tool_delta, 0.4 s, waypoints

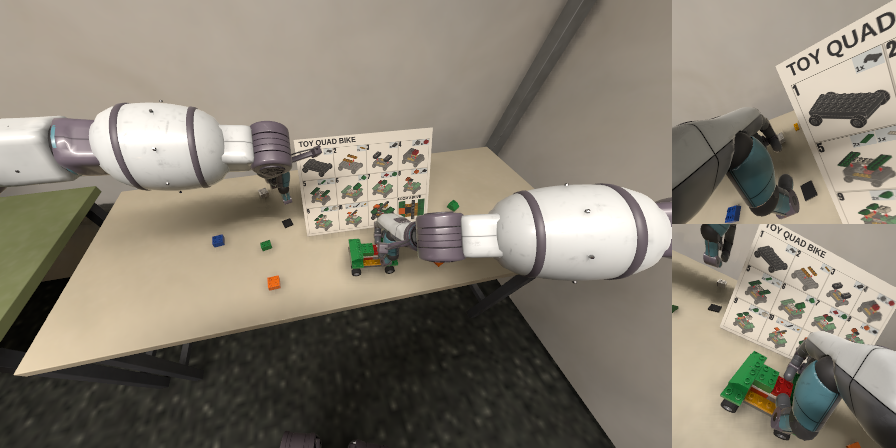R 126 545 351, -14 99 -1, -10 -1 99, 14, tips 25 33 134, 26 79 136, 9 56 79. L -167 470 508, 1 100 1, 49 1 -87, 26, tips 24 -26 133, 25 -90 135, 9 -55 93. Base. Head 6 51. Camera 606, 0 77 63, 100 0 0

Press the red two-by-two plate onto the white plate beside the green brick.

R501501492500499500504t500497500i499504500m500500501 L500500500500500500501t500500500i500500500m500500499 B500500500
